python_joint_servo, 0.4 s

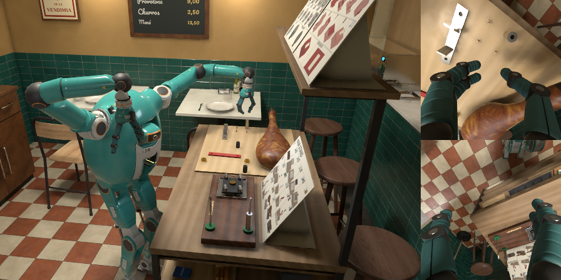R joints 16 130 23 113 137 -94 -53, 301 -321 1194, 0 0 -100, 0 100 0, 126, tips 0 -75 146, 12 74 147, -12 74 147. L joints 74 106 -68 73 -72 90 38, 374 639 1038, 0 -2 -100, 62 79 -1, 32, tips 0 25 146, 12 -24 147, -12 -24 146. Torso joints 472. Base. Camera 1169 -1206 1767, -45 79 -42, 87 50 1
right.servo_j([0.273, 2.269, 0.401, 1.980, 2.387, -1.649, -0.926])
right.gripper.move(0.126)
right.move_thumb(0.000, -0.075, 0.146)
right.move_index(0.012, 0.074, 0.147)
right.move_middle(-0.012, 0.074, 0.147)
left.servo_j([1.289, 1.851, -1.180, 1.269, -1.251, 1.566, 0.668])
left.gripper.move(0.032)
left.move_thumb(0.000, 0.025, 0.146)
left.move_index(0.012, -0.024, 0.147)
left.move_middle(-0.012, -0.024, 0.146)
torso.move(0.472)
base.move(0.000, 0.000, 0.000)

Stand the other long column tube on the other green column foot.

right.servo_j([0.273, 2.268, 0.400, 1.981, 2.387, -1.650, -0.926])
left.servo_j([1.218, 1.784, -1.209, 1.007, -1.240, 1.525, 0.460])
left.move_thumb(0.000, 0.025, 0.145)
